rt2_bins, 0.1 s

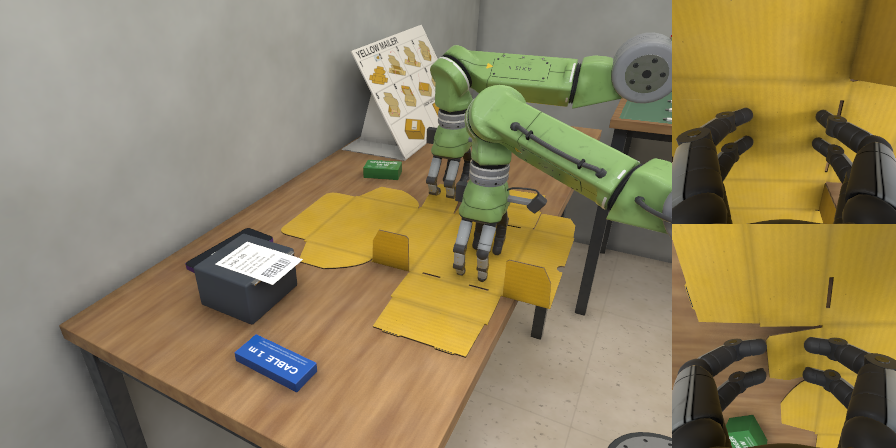R 629 -167 29, 1 -5 -100, 0 100 -5, 36, tips 19 -24 130, 18 28 131, -18 28 131, -18 -28 131. L 504 43 16, 1 0 -100, 1 100 0, 69, tips 18 43 146, 18 -43 145, -18 -45 146, -18 43 145. Base. Camera 322 804 512, 46 -75 -48, -87 -50 -5

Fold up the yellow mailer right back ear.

0 128 128 128 128 128 128 176 128 127 128 128 128 128 128 128 128 128 128 128 128 128 128 128 128 128 96 128 128 128 128 128 128 128 128 128 128 128 128 128 128 128
